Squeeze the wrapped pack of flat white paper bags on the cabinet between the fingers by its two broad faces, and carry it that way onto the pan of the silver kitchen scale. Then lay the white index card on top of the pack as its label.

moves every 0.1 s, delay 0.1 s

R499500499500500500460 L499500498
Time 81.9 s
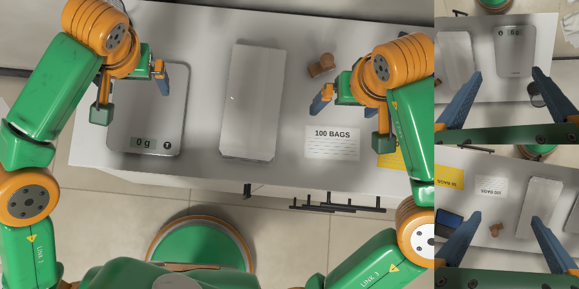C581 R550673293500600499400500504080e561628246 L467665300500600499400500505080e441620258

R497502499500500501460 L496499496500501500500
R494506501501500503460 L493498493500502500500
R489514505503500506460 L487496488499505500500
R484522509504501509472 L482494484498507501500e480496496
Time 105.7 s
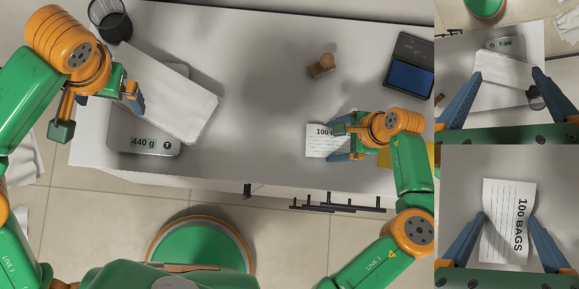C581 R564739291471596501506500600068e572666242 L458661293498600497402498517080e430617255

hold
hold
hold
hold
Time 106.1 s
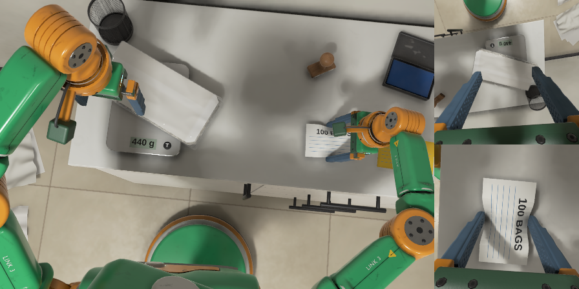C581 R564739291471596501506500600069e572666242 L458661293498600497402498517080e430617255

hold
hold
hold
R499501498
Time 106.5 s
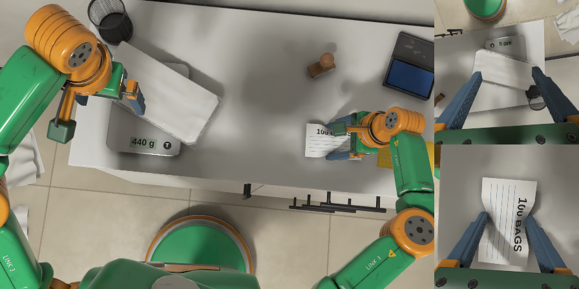C581 R564739291471596501506500600061e572666242 L458661293498600497402498517080e430617255

R499500498
hold
hold
R499496498
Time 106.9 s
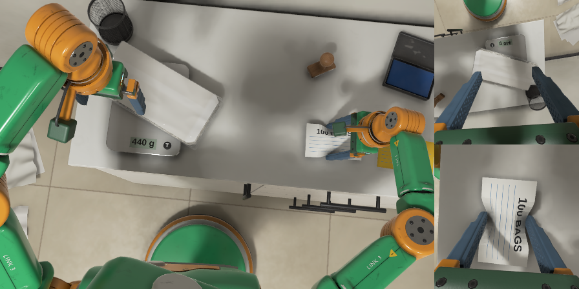C581 R564739291471596501506500600061e573666242 L458661293498600497402498517080e430617255

R499492499
R498486499
R495482500
R487480504500501500500
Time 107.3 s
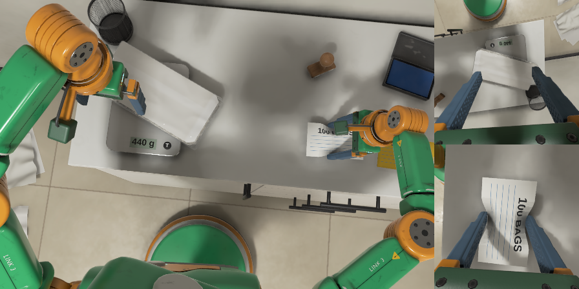C581 R564735291471596501506500600061e573665241 L458661293498600497402498517080e430617255

R477480509499502500500
R466484513497503501500
R458487517497505501500
R453488519498505501500
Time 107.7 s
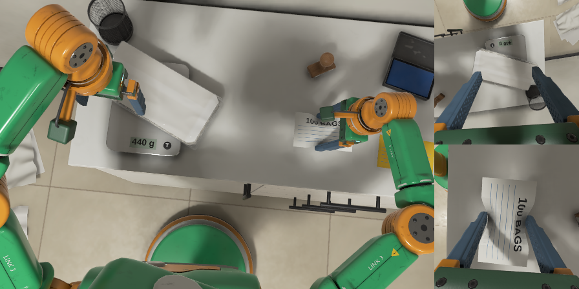C581 R553728296471596500510503599061e572662244 L458661293498600497402498517080e430617255

R452488518498505501500
R451488517498506501500
R450487517499506501500
R450487516500506501500
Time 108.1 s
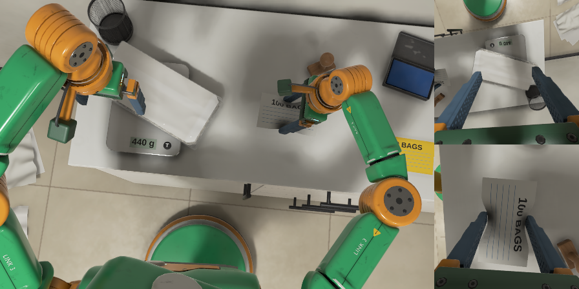C581 R533723304471596499518507598061e563661254 L458661293498600497402498517080e430617255

R449488514500507501500
R449489513501507501500
R449489512501507501500
R449491510502507501500
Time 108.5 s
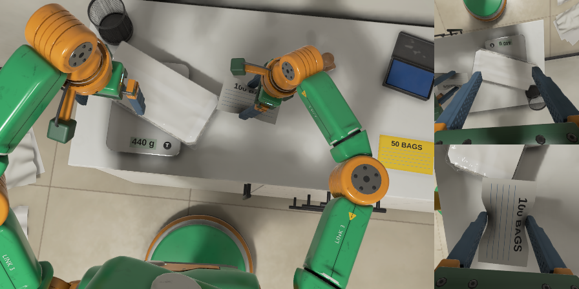C581 R512719311471596502527507596061e551659262 L458661293498600497402498517080e430617255

R448493508502508501500
R448495507502508501500
R447498505503508501500
R448501503504509501500
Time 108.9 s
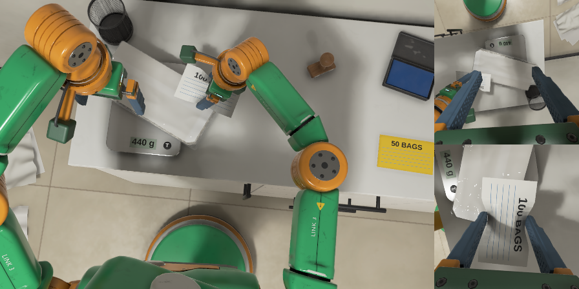C581 R491716315471596506537505593061e536658267 L458661293498600497402498517080e430617255

R451504501504509501500
R459508500503507501500
R468512499503505501500
R481513499502503501500
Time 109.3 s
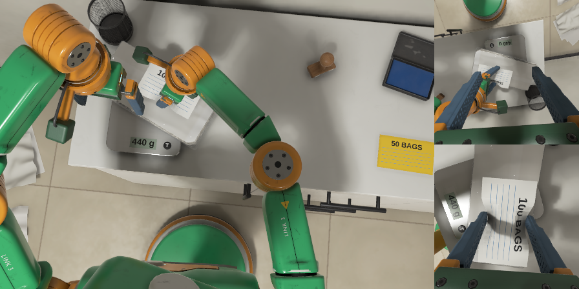C581 R472718316473595513547501588061e520658267 L458661293498600497402498517080e430617255

R492512499502502501500
R499510499
R501506499501500500519
R501503498500500500500
